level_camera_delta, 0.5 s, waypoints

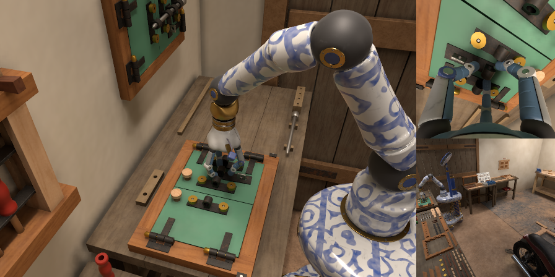R 32 701 712, 0 100 -7, -94 2 33, 37, tips 0 -22 147, 23 16 147, -24 17 148. Base. Camera 1557, -1 64 77, 100 1 0

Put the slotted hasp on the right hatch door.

R508468506500501499538t500483500i523506499m473502498 B500500500
